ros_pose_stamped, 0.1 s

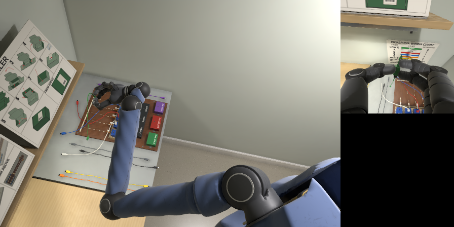R 382 -959 444, 74 -47 -48, -54 -84 -1, 6, tips 0 -15 158, 15 12 160, -15 13 160. Base. Camera 505 -137 1557, -32 -45 -83, -90 42 12
pose: {position: {x: 0.3817, y: -0.9586, z: 0.4443}, orientation: {x: 0.823, y: -0.245, z: 0.492, w: 0.142}}
gripper: {position: 0.0056}
thumb: {thumb_x: 0.0000, thumb_y: -0.0152, thumb_z: 0.1581}
index: {index_x: 0.0152, index_y: 0.0125, index_z: 0.1599}
middle: {middle_x: -0.0152, middle_y: 0.0132, middle_z: 0.1598}
base: {forward: 0.0000, left: 0.0000, turn_left: 0.000}

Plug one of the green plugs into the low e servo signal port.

pose: {position: {x: 0.3827, y: -0.9588, z: 0.4433}, orientation: {x: 0.823, y: -0.245, z: 0.492, w: 0.142}}
gripper: {position: 0.0000}
thumb: {thumb_x: 0.0000, thumb_y: -0.0113, thumb_z: 0.1561}
index: {index_x: 0.0152, index_y: 0.0095, index_z: 0.1585}
middle: {middle_x: -0.0152, middle_y: 0.0096, middle_z: 0.1583}
base: {forward: -0.0001, left: 0.0000, turn_left: 0.000}
